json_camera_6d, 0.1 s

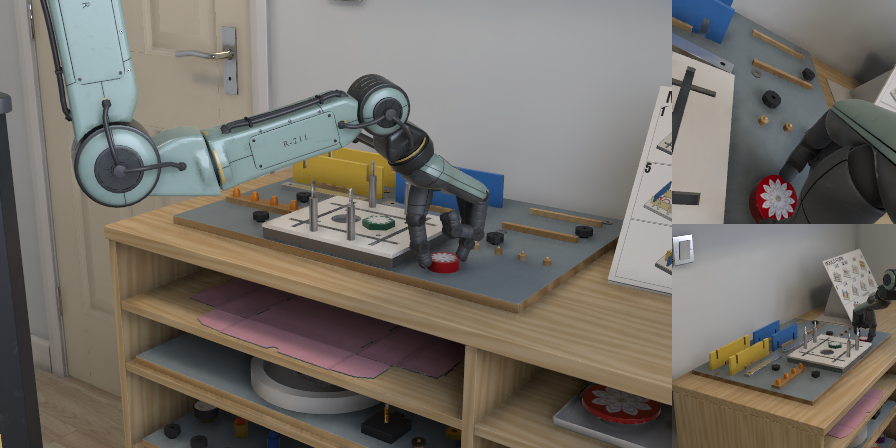R 157 42 1359, 0 95 31, 90 -13 41, 25, tips 20 26 149, 20 87 150, 8 53 85, -13 49 76. Base. Camera 495, 0 -95 -31
{"arm": {"position": [0.157, 0.042, 1.359], "rotation": [-0.426, -0.276, 0.862, 0.905, -0.131, 0.405], "gripper": 0.025, "thumb": [0.020, 0.026, 0.149], "index": [0.020, 0.087, 0.150], "middle": [0.008, 0.053, 0.085], "ring": [-0.013, 0.049, 0.076]}, "base": [0.000, 0.000, 0.000]}

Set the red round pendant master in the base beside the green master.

{"arm": {"position": [0.153, 0.025, 1.360], "rotation": [-0.438, -0.274, 0.856, 0.899, -0.135, 0.416], "gripper": 0.010, "thumb": [0.020, 0.042, 0.146], "index": [0.022, 0.071, 0.147], "middle": [0.008, 0.053, 0.081], "ring": [-0.013, 0.049, 0.073]}, "base": [0.000, 0.000, 0.000]}
